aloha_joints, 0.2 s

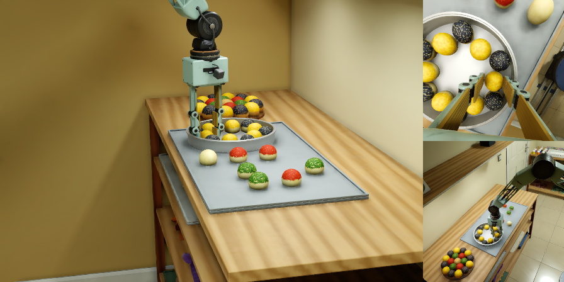R joints -16 60 84 0 37 91, 892 246 42, -1 0 -100, -97 -26 1, 52. Torso joints 274. Base. Camera 521 -1830 630, 18 94 -28, 98 -19 -2
[-0.277, 1.040, 1.467, 0.001, 0.641, 1.584, 0.30, 0.274, 0.000, 0.000, 0.000]

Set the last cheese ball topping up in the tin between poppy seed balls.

[-0.278, 1.039, 1.469, 0.001, 0.638, 1.585, 0.30, 0.274, 0.000, 0.000, 0.000]
